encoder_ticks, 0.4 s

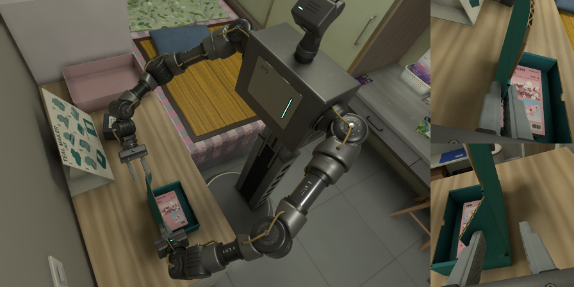R joints 49 32 -62 63 -53 24 23, 582 -139 173, 9 86 -50, 99 -11 0, 40. L joints 68 21 -107 47 -24 53 40, 603 94 172, -11 -85 -51, -99 13 1, 5. Torso joints 929. Base. Camera 750 399 1227, -41 -40 -82, -82 56 14
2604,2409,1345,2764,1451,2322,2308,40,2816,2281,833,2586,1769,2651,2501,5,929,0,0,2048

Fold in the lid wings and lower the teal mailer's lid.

2588,2382,1356,2797,1468,2274,2335,40,2812,2287,845,2600,1772,2630,2508,0,928,0,0,2048
